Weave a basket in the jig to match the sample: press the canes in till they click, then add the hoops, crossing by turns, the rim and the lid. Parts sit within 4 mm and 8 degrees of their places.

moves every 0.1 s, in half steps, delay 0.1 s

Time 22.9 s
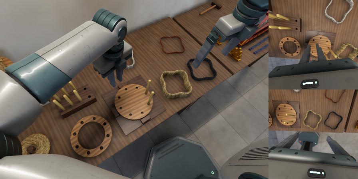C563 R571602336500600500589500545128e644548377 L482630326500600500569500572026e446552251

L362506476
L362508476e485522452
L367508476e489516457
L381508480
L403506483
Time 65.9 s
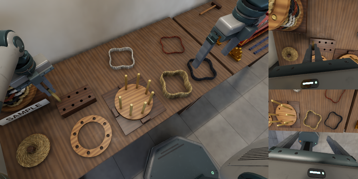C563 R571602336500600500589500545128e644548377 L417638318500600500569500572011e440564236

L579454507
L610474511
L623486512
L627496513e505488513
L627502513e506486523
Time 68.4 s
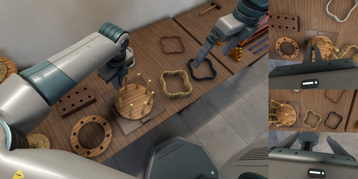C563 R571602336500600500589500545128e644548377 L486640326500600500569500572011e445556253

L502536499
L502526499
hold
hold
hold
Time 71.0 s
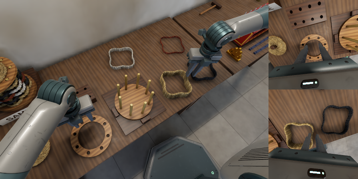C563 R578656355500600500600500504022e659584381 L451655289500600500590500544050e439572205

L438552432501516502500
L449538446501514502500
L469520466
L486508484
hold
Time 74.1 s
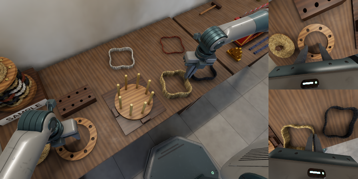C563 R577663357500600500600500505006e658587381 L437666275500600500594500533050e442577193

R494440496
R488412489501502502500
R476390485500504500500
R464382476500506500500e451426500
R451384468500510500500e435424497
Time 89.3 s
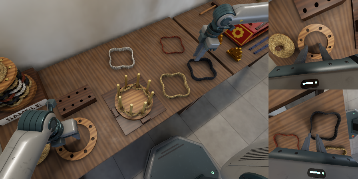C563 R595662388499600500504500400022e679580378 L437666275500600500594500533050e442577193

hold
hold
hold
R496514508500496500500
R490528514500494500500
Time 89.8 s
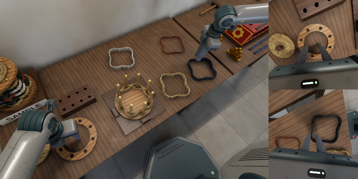C563 R597663389500600500503500400022e680580378 L437666275500600500594500533050e442577193

R490540514
R494536506
R501524502
R504510499
hold
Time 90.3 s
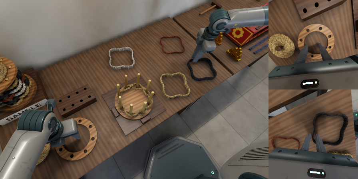C563 R595669392500600500506500400022e678584379 L437666275500600500594500533050e442577193

R502500499500500500478
hold
R502498499
hold
hold
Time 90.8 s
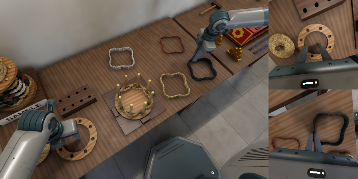C563 R596670392500600500506500400006e678584379 L437666275500600500594500533050e442577193

hold
R502488499
R499472496
R478450486500502500500e480472505 Le499500504
R454434471500504500500e457464511
R427424460500508500500e435460514
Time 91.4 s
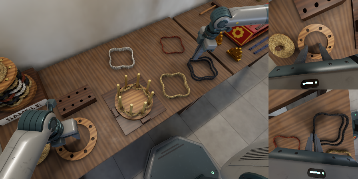C563 R594665391500600500505500400006e678582379 L437666275500600500594500533050e442577193

R413422452498510501500e420462513 Le500494506
R408424447498510501500e411464512
R405428446498510501500e403460508
R403430445500510500500e400466505
R401432446500510500500e396462500
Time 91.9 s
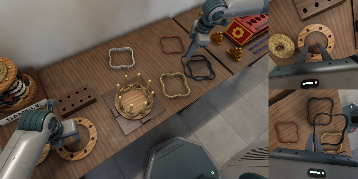C563 R575649380500600500498500400006e662573381 L437666275500600500594500533050e442577193

R399436442500510500500
R399440442501512502500
R397442441501512502500
R397446442501512502500
R395450441500510500500
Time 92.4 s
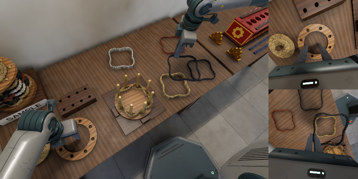C563 R553636368500600500490500401006e639565380 L437666275500600500594500533050e442577193

R392454440500510500500
R392460438500512500500
R389466437501512502500
R389474437501512502500
R389482437501512502500
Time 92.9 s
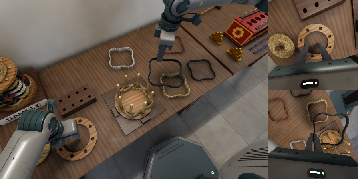C563 R529627355501600500481500402006e615560373 L437666275500600500594500533050e442577193

R389494437501512502500
R392506438501512502500
R405518446501510502500
R425524456501508502500
R455520473
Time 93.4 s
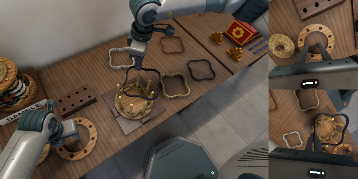C563 R505628342501600500473500404006e591560360 L437666275500600500594500533050e442577193

hold
hold
hold
hold
R504506499500502500500
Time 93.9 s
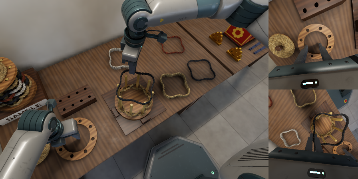C563 R501630340500600500472500404006e585562356 L437666275500600500594500533050e442577193

R503516497
R503528497
R504538499501502502500
R504558499
R504578499
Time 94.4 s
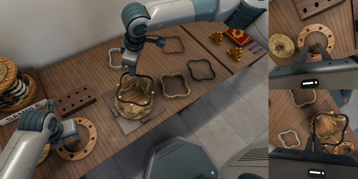C563 R501635340500600500471500404006e585564356 L437666275500600500594500533050e442577193

R504596499
R502602499
R502594499
R502574499
R504544499
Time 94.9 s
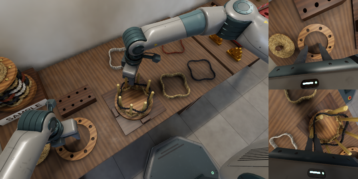C563 R501655340500600500470500405006e585576357 L437666275500600500594500533050e442577193

hold
hold
hold
R502498499500500500516
hold
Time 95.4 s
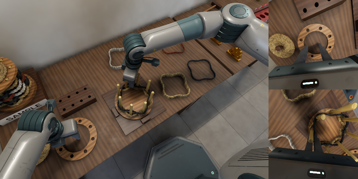C563 R501659340500600500470500405007e584579357 L437666275500600500594500533050e442577193

hold
hold
R504492499
R504464499
R502428499
R502400499
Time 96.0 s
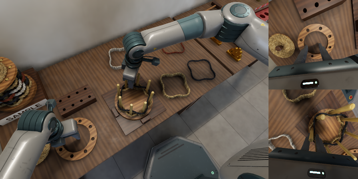C563 R501657340500600500470500405022e584578357 L437666275500600500594500533050e442577193

R502390499e498436494
R504390499e499432492
R503396503500502500500
R506424523500516500500
R508456546500532500500
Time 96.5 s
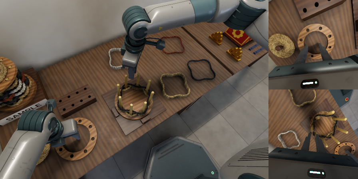C563 R501635340500600500470500405022e585565357 L437666275500600500594500533050e442577193

R510492566500544500500
R512518572498546501500
R512536572500548500500
R510544571500548500500
R510550571500548500500
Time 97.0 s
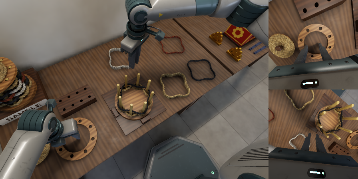C563 R503635354500600500442500419022e588564359 L437666275500600500594500533050e442577193

R510554571500548500500
R510558571500546500500
R510558571502546499500
R510560571503546501500
R510560571503548501500
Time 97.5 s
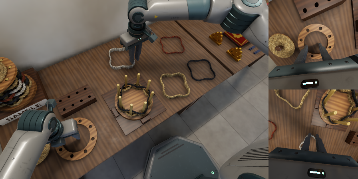C563 R504648369500600499417500444022e589571360 L437666275500600500594500533050e442577193

R512562570501548502500
R509560569500546500500
R510552560500540500500
R508538548502532499500
R506522530503520501500
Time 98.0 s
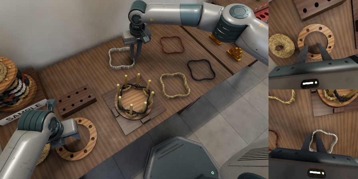C563 R506660384500600499403500475022e587581359 L437666275500600500594500533050e442577193

R505508513503510501500
hold
hold
hold
R498514494500496500500
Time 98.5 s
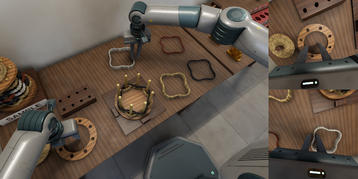C563 R506663387500600500402500481022e586583358 L437666275500600500594500533050e442577193

R494528494500494500500
R493538492
R499534496
R501522497
hold
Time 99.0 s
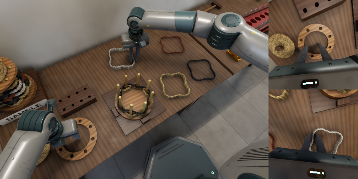C563 R504669386500600500402500479022e583587356 L437666275500600500594500533050e442577193

hold
R504496499500500500478
hold
hold
hold
